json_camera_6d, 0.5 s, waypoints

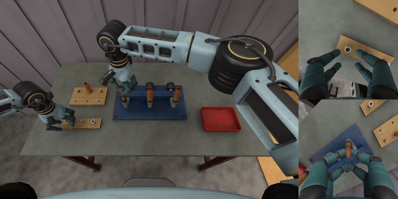R -96 -46 567, 0 55 84, -82 -48 32, 6, tips 19 -11 129, 19 11 130, -19 5 129, -19 -5 129. L -369 105 627, 0 55 84, 92 -32 21, 34, tips 19 25 131, 19 -25 131, -19 -25 131, -19 25 131. Base. Head 0 57. Camera 632, 0 -55 -84
{"right": {"position": [-0.096, -0.046, 0.567], "rotation": [-0.576, 0.684, -0.448, -0.818, -0.481, 0.317], "gripper": 0.006, "thumb": [0.019, -0.011, 0.129], "index": [0.019, 0.011, 0.130], "middle": [-0.019, 0.005, 0.129], "ring": [-0.019, -0.005, 0.129]}, "left": {"position": [-0.369, 0.105, 0.627], "rotation": [-0.382, -0.775, 0.504, 0.924, -0.319, 0.211], "gripper": 0.034, "thumb": [0.019, 0.025, 0.131], "index": [0.019, -0.025, 0.131], "middle": [-0.019, -0.025, 0.131], "ring": [-0.019, 0.025, 0.131]}, "base": [0.000, 0.000, 0.000], "head": [0.003, 0.990]}

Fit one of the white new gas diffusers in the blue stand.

{"right": {"position": [-0.088, -0.032, 0.558], "rotation": [-0.999, -0.034, 0.023, 0.040, -0.834, 0.551], "gripper": 0.014, "thumb": [0.019, -0.014, 0.129], "index": [0.019, 0.015, 0.130], "middle": [-0.019, 0.008, 0.128], "ring": [-0.019, -0.008, 0.128]}, "left": {"position": [-0.368, 0.105, 0.627], "rotation": [-0.382, -0.775, 0.504, 0.924, -0.319, 0.211], "gripper": 0.034, "thumb": [0.019, 0.025, 0.131], "index": [0.019, -0.026, 0.131], "middle": [-0.019, -0.025, 0.131], "ring": [-0.019, 0.025, 0.131]}, "base": [0.000, 0.000, 0.000], "head": [0.004, 0.990]}
